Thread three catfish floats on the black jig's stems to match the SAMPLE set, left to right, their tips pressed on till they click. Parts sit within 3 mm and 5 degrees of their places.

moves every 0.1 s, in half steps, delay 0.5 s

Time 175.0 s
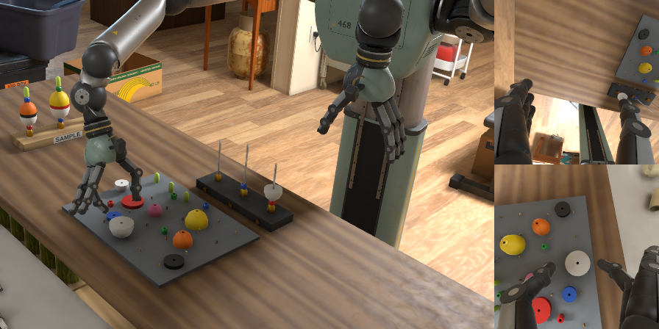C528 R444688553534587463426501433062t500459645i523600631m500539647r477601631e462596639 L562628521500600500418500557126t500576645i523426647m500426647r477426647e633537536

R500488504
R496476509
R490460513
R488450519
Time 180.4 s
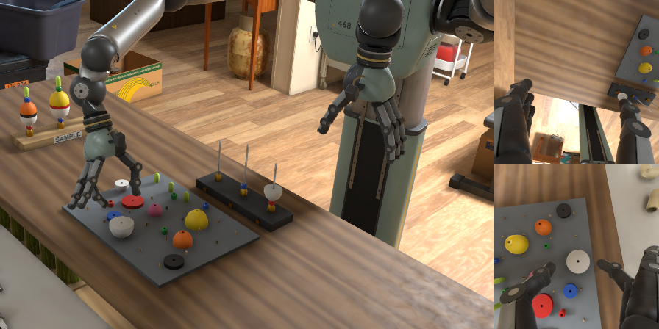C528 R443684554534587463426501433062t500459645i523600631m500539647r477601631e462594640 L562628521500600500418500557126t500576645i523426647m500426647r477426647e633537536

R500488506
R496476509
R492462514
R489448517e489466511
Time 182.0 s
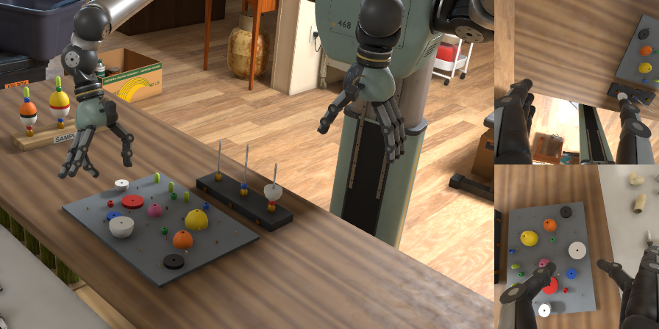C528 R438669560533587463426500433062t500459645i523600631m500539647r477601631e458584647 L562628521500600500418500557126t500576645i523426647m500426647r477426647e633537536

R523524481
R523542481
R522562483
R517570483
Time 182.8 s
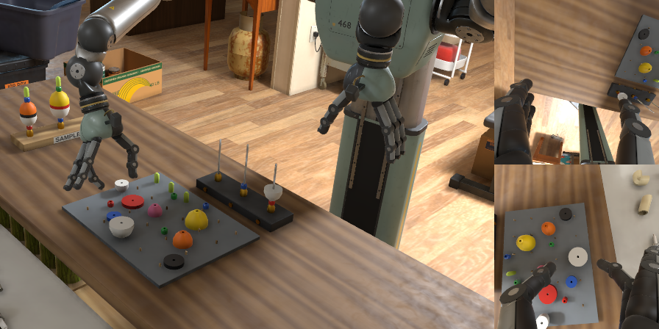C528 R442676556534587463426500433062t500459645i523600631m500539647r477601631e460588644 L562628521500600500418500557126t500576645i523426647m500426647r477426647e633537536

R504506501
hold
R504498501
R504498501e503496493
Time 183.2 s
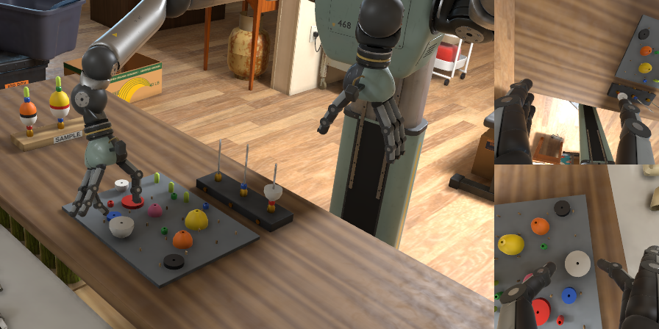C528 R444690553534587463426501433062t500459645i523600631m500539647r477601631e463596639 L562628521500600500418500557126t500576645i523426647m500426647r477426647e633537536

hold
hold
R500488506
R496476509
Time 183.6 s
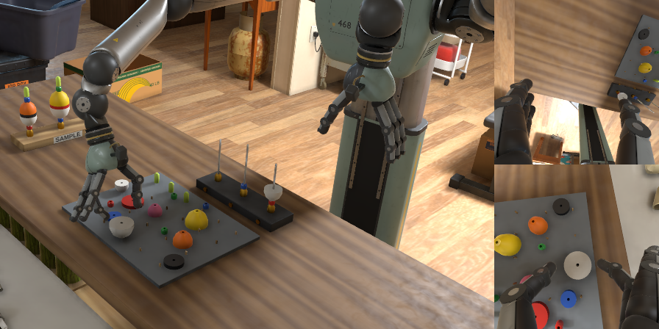C528 R444691553534587463426500433062t500459645i523600631m500539647r477601631e463598638 L562628521500600500418500557126t500576645i523426647m500426647r477426647e633537536

R490460513
R488450519
R485438522
R484432524
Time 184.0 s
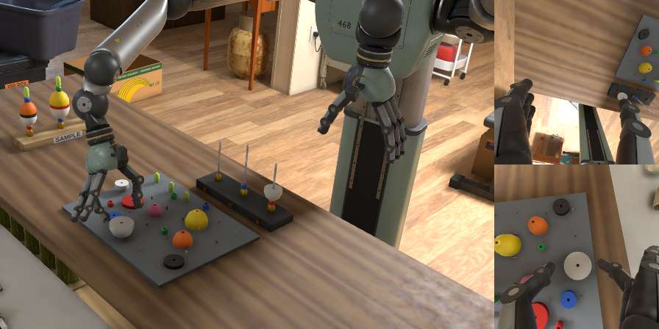C528 R445691553534587463426500433062t500459645i523600631m500539647r477601631e463597638 L562628521500600500418500557126t500576645i523426647m500426647r477426647e633537536

R485436522
R489450517
R493466512
R497480507
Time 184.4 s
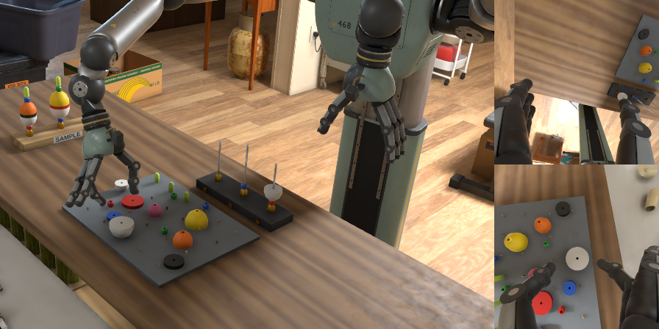C528 R442683556533587463425500433062t500459645i523600631m500539647r477601631e461593642 L562628521500600500418500557126t500576645i523426647m500426647r477426647e633537536

R500490504
hold
hold
R511500494
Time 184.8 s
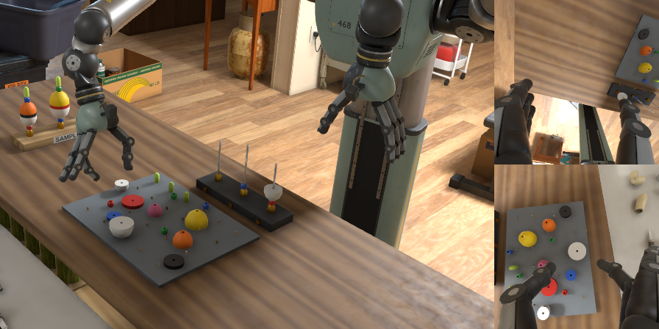C528 R438670560533586462425500433062t500459645i523600631m500539647r477601631e458586647 L562628521500600500418500557126t500576645i523426647m500426647r477426647e633537536

R519506486
R523524481
R521544480
R520562482e515534467
R517570483e518538466
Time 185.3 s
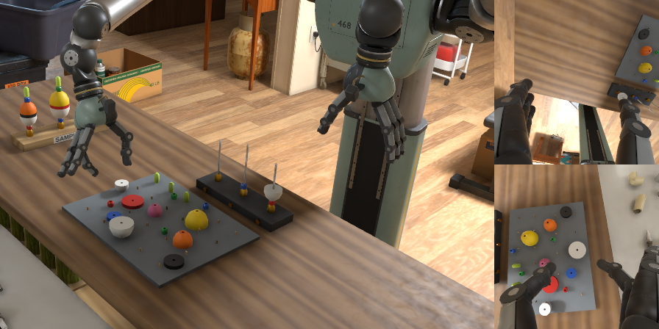C528 R438669560534587463425500433062t500459645i523600631m500539647r477601631e458584647 L562628521500600500418500557126t500576645i523426647m500426647r477426647e633537536

R515564489
R513550494
R508534497
R507520498
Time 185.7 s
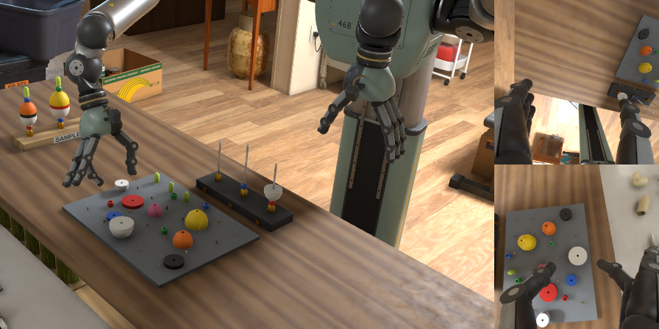C528 R441673557534587463426500433062t500459645i523600631m500539647r477601631e460588644 L562628521500600500418500557126t500576645i523426647m500426647r477426647e633537536

hold
hold
hold
R502510501
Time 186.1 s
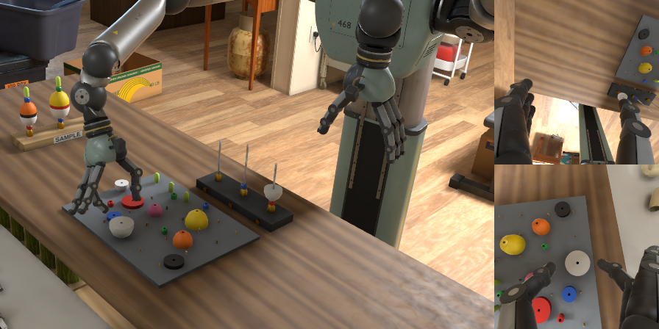C528 R444689553534587463426501433062t500459645i523600631m500539647r477601631e462595639 L562628521500600500418500557126t500576645i523426647m500426647r477426647e633537536

R499522502
R499526502
R502522501
R503520503
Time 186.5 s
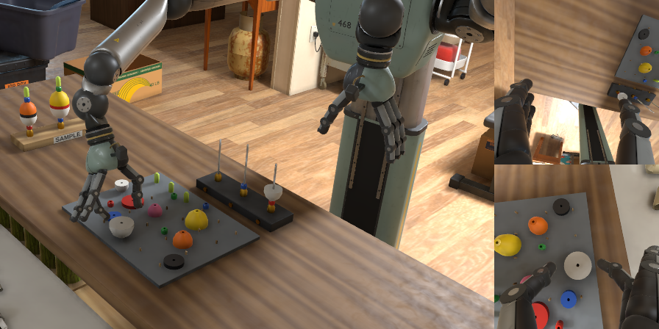C528 R445691553534587463426500433062t500459645i523600631m500539647r477601631e463597638 L562628521500600500418500557126t500576645i523426647m500426647r477426647e633537536

R503520503
R504514501
R503510503
R503504503
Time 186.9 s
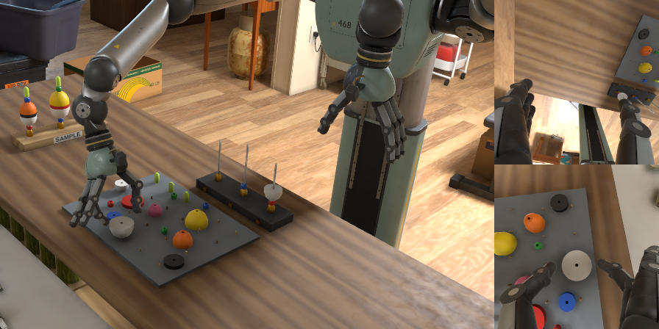C528 R444695552534587463426500433062t500459645i523600631m500539647r477601631e465600636 L562628521500600500418500557126t500576645i523426647m500426647r477426647e633537536

hold
hold
Rt500502500i500502498m500498500r500502498
Rt500505500m500495500
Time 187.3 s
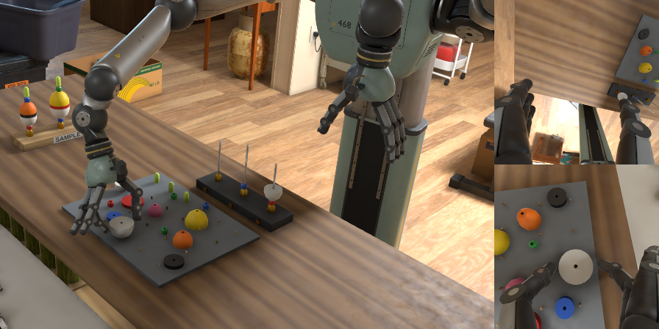C528 R444700552534587463426500433062t500459645i523600631m500539647r477601631e466603634 L562628521500600500418500557126t500576645i523426647m500426647r477426647e633537536

hold
Rt500505500m500495500
Rt500505500m500495500
Rt500505500m500495500
Rt500501500m500499500
Rt500503500i500502498m500494499r500501499
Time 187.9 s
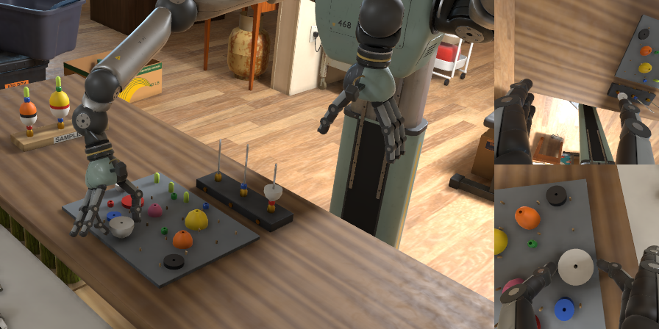C528 R444701552533587463426500433060t500460645i523600632m500538647r477601631e467604634 L562628521500600500418500557126t500576645i523426647m500426647r477426647e633537536

Rt500504499i500499501m500492498r500498502
Ri500497502r500496503
Rt500505499i500497503r500496503
Ri500497502m500493499r500497503
Ri500495504r500495503
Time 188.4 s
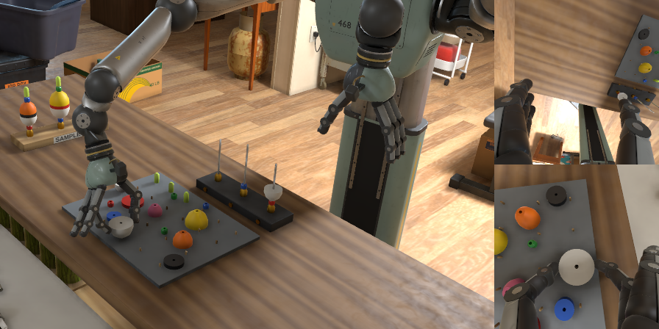C528 R444701552533587463426500433051t500465645i523599632m500534647r477600631e467604634 L562628521500600500418500557126t500576645i523426647m500426647r477426647e633537536

hold
R503492503r500499501
R503484503i500500499
R503470503
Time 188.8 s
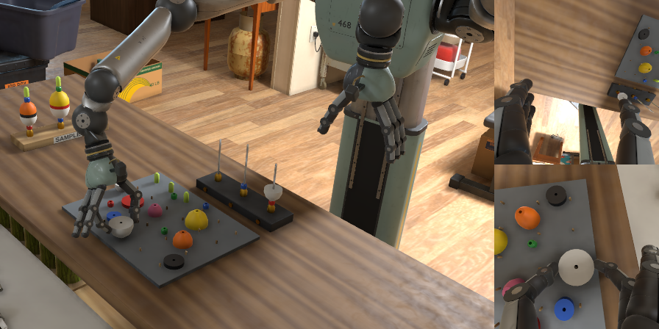C528 R444701552533587463426500433050t500465645i523596635m500532646r477596635e467604634 L562628521500600500418500557126t500576645i523426647m500426647r477426647e633537536

R505456504
R512438509500496500500i500496503r500501499
R521428517500492500500
R535422527500484500500e478444534
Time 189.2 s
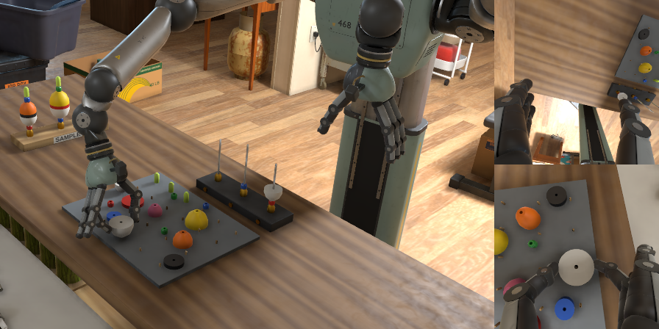C528 R444700552533587463426500433050t500465645i523592638m500532646r477590640e466603634 L562628521500600500418500557126t500576645i523426647m500426647r477426647e633537536

R547424538500474500500
R555426545501468498500i500501499
R559430547501466498500
R560436545501464498500
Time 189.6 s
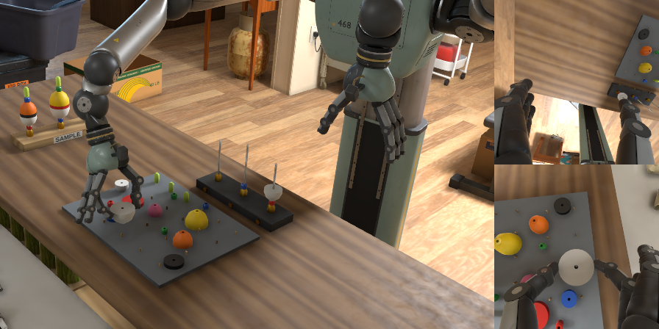C528 R445690554534587463427500432050t500465645i523591638m500532646r477593637e463598638 L562628521500600500418500557126t500576645i523426647m500426647r477426647e633537536

R561440548503462499500i500499500
R566444552503462499500
R567450553501464498500i500497501e499460519
R572460557501464498500
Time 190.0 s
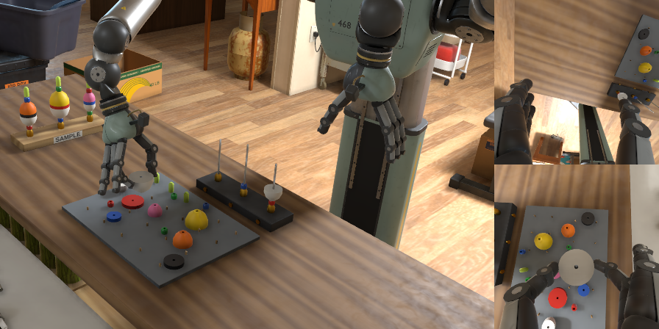C528 R455674562540587470441500419050t500465645i523588640m500532646r477590639e458586648 L562628521500600500418500557126t500576645i523426647m500426647r477426647e633537536

R576472558501464498500
R580486560501468498500
R577494561500474500500
R573498559500484500500e496498531
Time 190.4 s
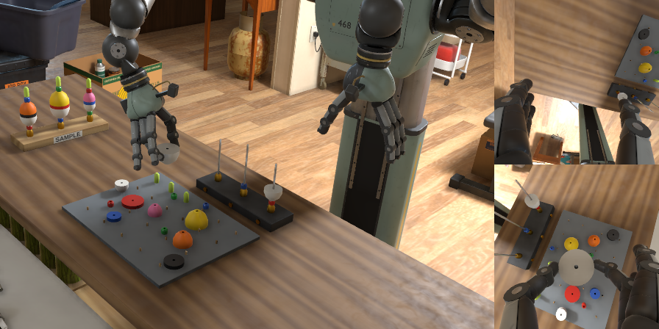C528 R469661573547587482465500406050t500465645i523588640m500532646r477590639e456577655 L562628521500600500418500557126t500576645i523426647m500426647r477426647e633537536

R570498556501492498500e495502535
R561498548e497504529
R547498538
R531496525
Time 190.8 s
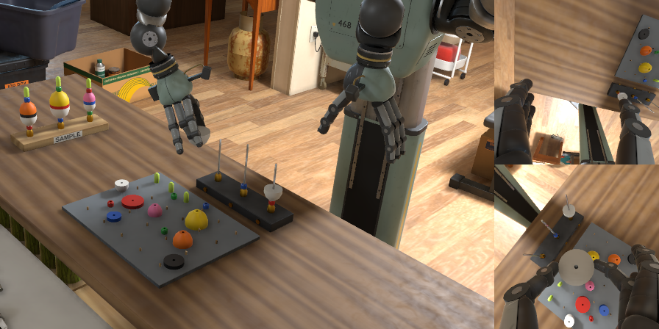C528 R483657584550587493486500401050t500465645i523586640m500532646r477590639e456572662 L562628521500600500418500557126t500576645i523426647m500426647r477426647e633537536

R520498514
R510498506
hold
hold
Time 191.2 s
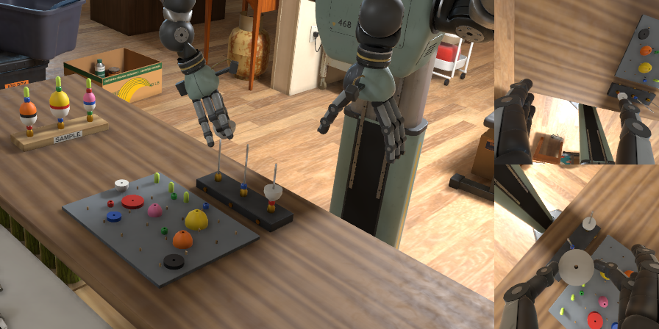C528 R499657596550587497494500400050t500465645i523586640m500532646r477590639e455572670 L562628521500600500418500557126t500576645i523426647m500426647r477426647e633537536

hold
hold
R525502501
R547506501497500501500
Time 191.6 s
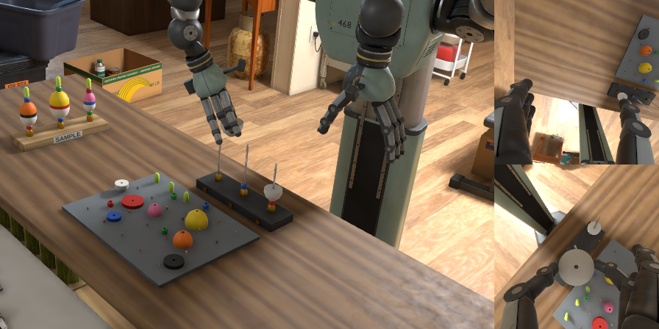C528 R502657599550587497494500400050t500465645i523586640m500532646r477590639e454573673 L562628521500600500418500557126t500576645i523426647m500426647r477426647e633537536

R553514502
R547516501497500501500
R530516501
R510514502
R501514503
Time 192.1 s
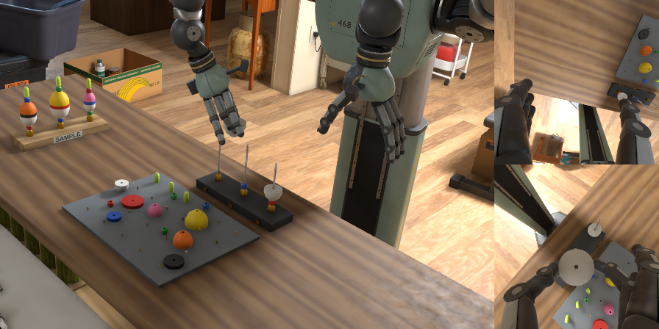C528 R505657599550587497494500400050t500465645i523586640m500532646r477590639e454573673 L562628521500600500418500557126t500576645i523426647m500426647r477426647e633537536

R501514503
R502520501
R504528501
R503540503
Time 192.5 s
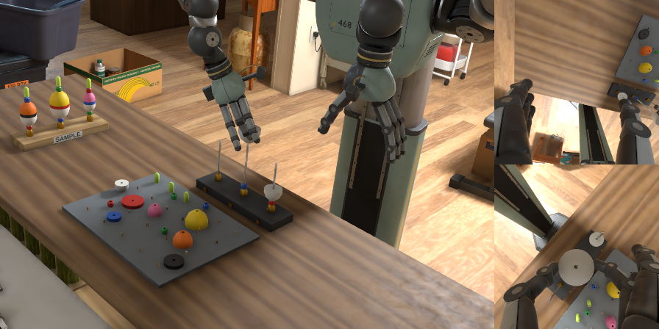C528 R513661599549587496494499400050t500465645i523586640m500532646r477590639e454575670 L562628521500600500418500557126t500576645i523426647m500426647r477426647e633537536

R501554503e500522483
R501566503e500522478
R503572503
R503566503
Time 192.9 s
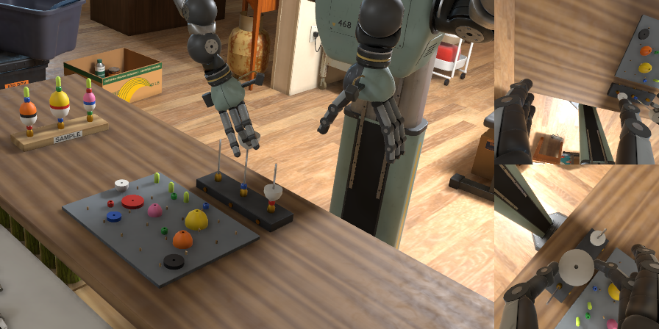C528 R512665599549587496494499400050t500465645i523586640m500532646r477590639e454577669 L562628521500600500418500557126t500576645i523426647m500426647r477426647e633537536

R503552503
R504536501
R503522503
R503508503
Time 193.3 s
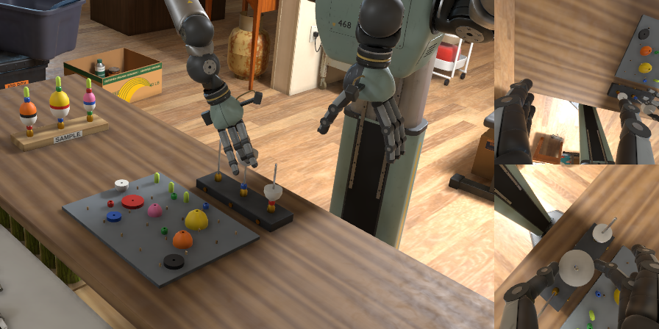C528 R512678599549587496495499400049t500465645i523586640m500533646r477590639e454582666 L562628521500600500418500557126t500576645i523426647m500426647r477426647e633537536

hold
hold
Rt500502500m500496500r500502499
Rt500499500m500499500r500501500
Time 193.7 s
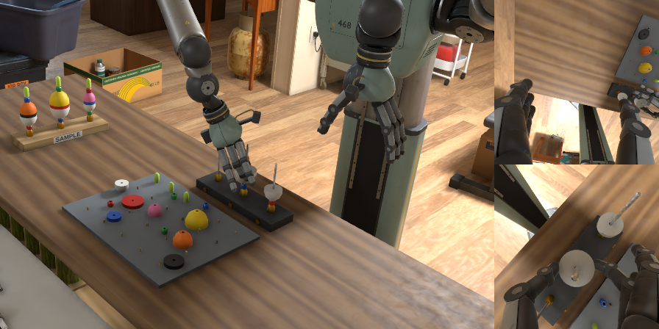C528 R512689599549587496495499400049t500466645i523586640m500533646r477590639e454588663 L562628521500600500418500557126t500576645i523426647m500426647r477426647e633537536

Rm500501500
R502500501t500499500
Rt500498500m500501500
Rt500498500
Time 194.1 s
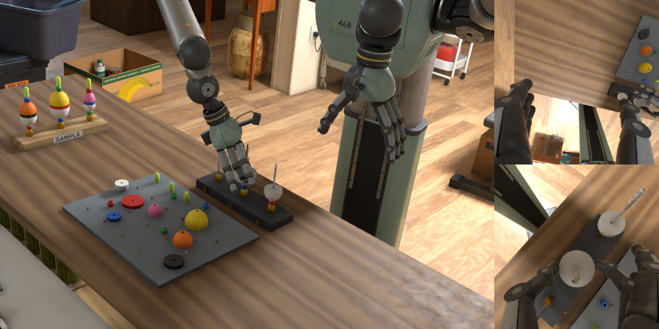C528 R512690599549587496494498400049t500466645i523586640m500533646r477590639e454589663 L562628521500600500418500557126t500576645i523426647m500426647r477426647e633537536

Rt500496500m500504500
Rm500503500
Ri500505497r500504497
Rt500498500i500510494r500506495
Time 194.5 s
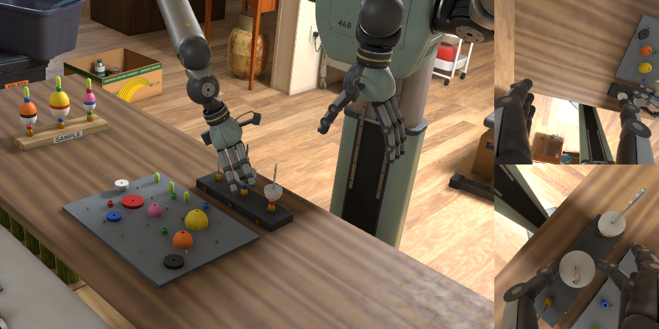C528 R513690599549587496494499400052t500465645i523586640m500535647r477590639e454589663 L562628521500600500418500557126t500576645i523426647m500426647r477426647e633537536

R502490501i500513492r500505496
R502478501i500511492r500510492
R500462500i500507495
R499446502i500503497
R500428500i500504496r500505496e500460511
R497410497r500504496
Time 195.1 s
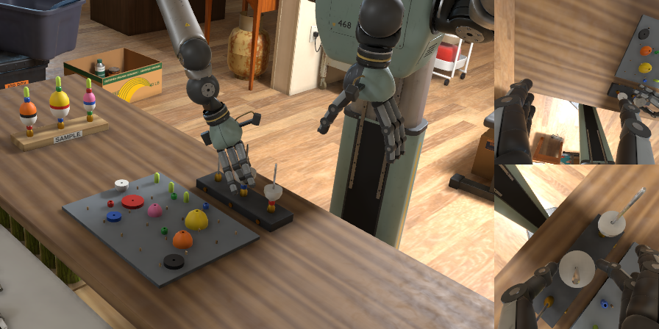C528 R513690599549587496494499400058t500461645i523592637m500538647r477591639e454589663 L562628521500600500418500557126t500576645i523426647m500426647r477426647e633537536

R481412482t500503500i500503497m500496500r500505496
R459432462t500507500m500493500
R439458442502502501500t500510500m500490500
R428488431502508501500t500512500m500489500e505486455
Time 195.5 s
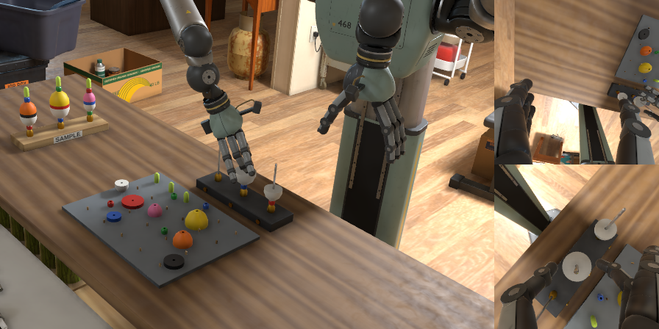C528 R512680599549587496494498400059t500461645i523599632m500538647r477598634e454585666 L562628521500600500418500557126t500576645i523426647m500426647r477426647e633537536

R427510430500514500500t500511500m500488500e508498452
R424522431500518500500t500502500m500497499e509508450
R430532438500520500500t500504499i500501499m500493498r500499501e512520449
R432542439500520500500t500502500i500504496m500498500r500502498e511526446
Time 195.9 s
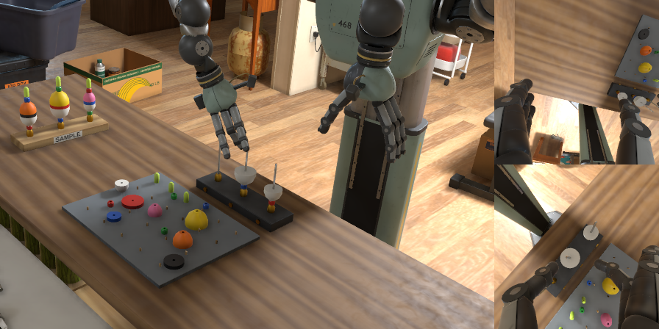C528 R506663593549587495494498400052t500464645i523599633m500533647r477600631e454577667 L562628521500600500418500557126t500576645i523426647m500426647r477426647e633537536

R437554443502520501500t500504500i500504496m500497500r500502498e513534441
R440564446502522501500t500504501m500499501e515542441
R446570451499520502500t500502500i500504496m500497499r500501499e519548447
R452570457499516502500t500500501i500505496m500500501r500502498e522550444
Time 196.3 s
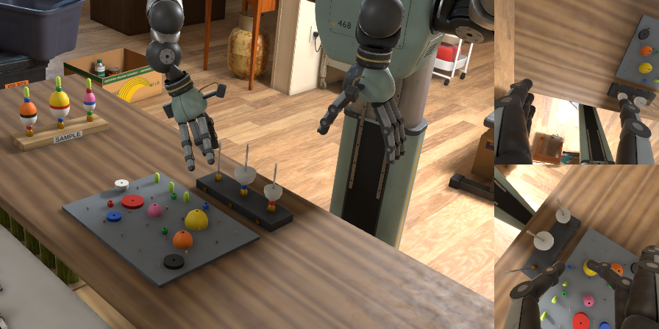C528 R489666578549587491483499401032t500473645i523599633m500523646r477601631e456576657 L562628521500600500418500557126t500576645i523426647m500426647r477426647e633537536

R464564466499512502500t500501500m500499500e526548450
R477558478499508502500m500501501r500503497e525540458
R487544489
R497528497r500504497
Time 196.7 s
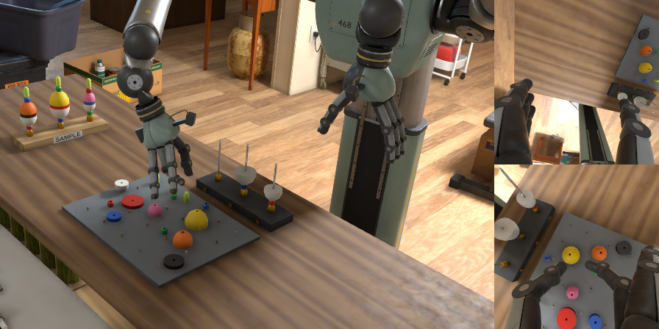C528 R477676566548586486470501405026t500476645i523598633m500521646r477601631e459582646 L562628521500600500418500557126t500576645i523426647m500426647r477426647e633537536

R500516500
Rr500503498
hold
hold
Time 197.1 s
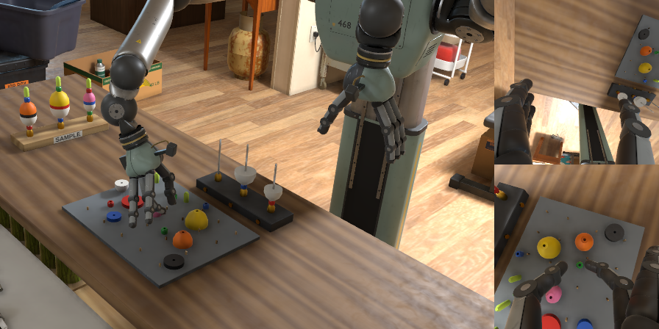C528 R468692558546587481461501408025t500477645i523601630m500520647r477600632e464592636 L562628521500600500418500557126t500576645i523426647m500426647r477426647e633537536

R500510500
R499522502
R501532503
R502534501
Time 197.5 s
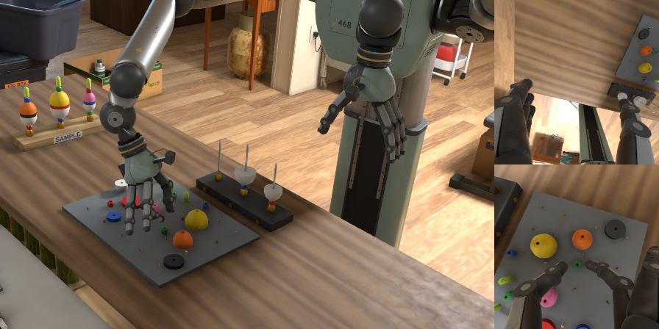C528 R467695557546587481461500408025t500478645i523602630m500520647r477603628e465595634 L562628521500600500418500557126t500576645i523426647m500426647r477426647e633537536

R504530501
R503522503
R503514503
R501510503
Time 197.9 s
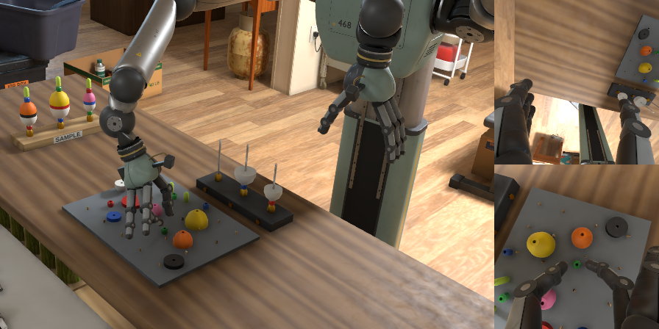C528 R467698557546587481461500408025t500478645i523602630m500520647r477602630e466596633 L562628521500600500418500557126t500576645i523426647m500426647r477426647e633537536

hold
hold
Rt500502500m500498500
Rt500505500m500494500
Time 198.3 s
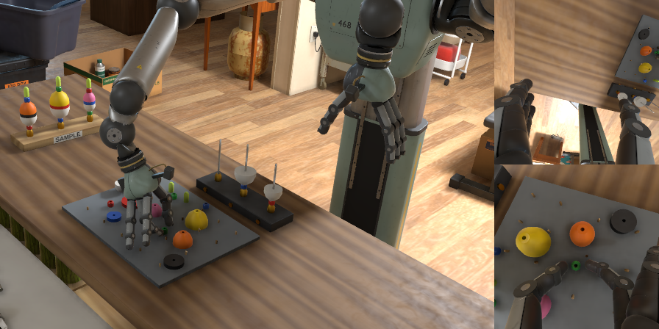C528 R467705557546587481461500408025t500478645i523602630m500520647r477602630e468601631 L562628521500600500418500557126t500576645i523426647m500426647r477426647e633537536

hold
Rt500505500m500494500
Rt500506500m500494500
Rt500506500m500494500
Rt500506500m500494500
Rt500504498m500496498
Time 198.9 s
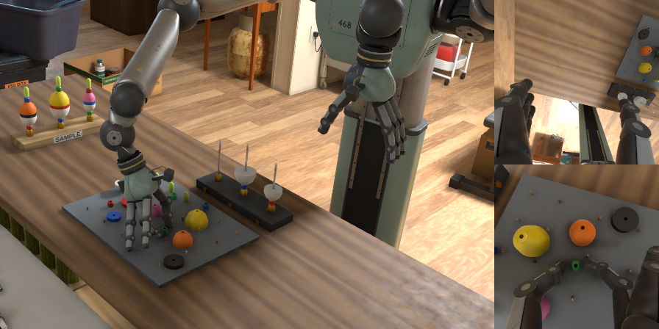C528 R467706557546587481461500408024t500478645i523602630m500520647r477602630e468602630 L562628521500600500418500557126t500576645i523426647m500426647r477426647e633537536

Rt500506497i500498502m500492496r500498502
Ri500496504r500495504
Rt500508498i500494505m500491497r500494505
Ri500495504r500495504
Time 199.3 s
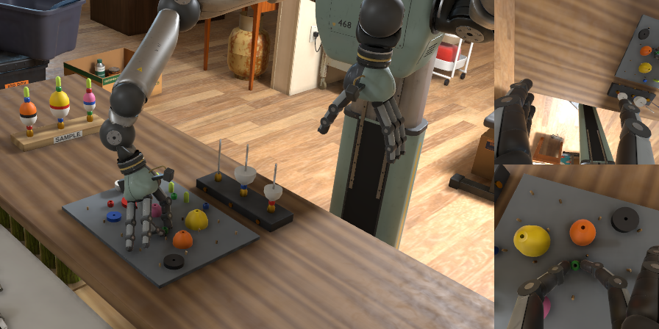C528 R467706557546587481461501408013t500482646i523602630m500513647r477602630e468602630 L562628521500600500418500557126t500576645i523426647m500426647r477426647e633537536

Ri500496503m500492498r500495504
Ri500496503r500496503
R502494501
R502486501i500497502m500492497
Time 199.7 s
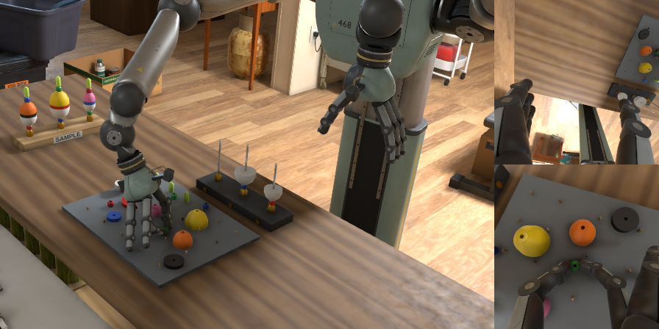C528 R467706557546587481461501408011t500482645i523600632m500511647r477600632e468602630 L562628521500600500418500557126t500576645i523426647m500426647r477426647e633537536

R504468501t500506498m500492497r500499501
R504450506t500505498m500493497
R508432518i500499500r500501499
R515422534500498500500r500503498
